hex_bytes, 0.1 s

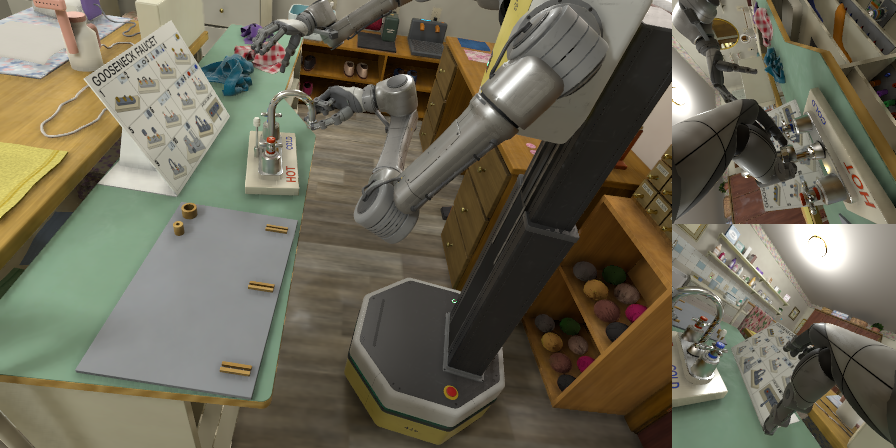R -129 448 1214, -40 79 -47, -51 -62 -60, 104, tips 9 -10 133, 25 112 135, 6 113 135, -11 113 131. L 1 502 966, -80 47 -38, 43 0 -90, 17, tips 15 -27 133, 16 -72 135, 7 -48 69, -11 -46 61. Base. Camera 1479, 8 66 75, 99 -12 0

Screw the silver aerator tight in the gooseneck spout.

8008008008008008000008008008008008008008008008008008008008058017FFA037FA910C9C80B7F38068008008007F37F980E800811817800800800
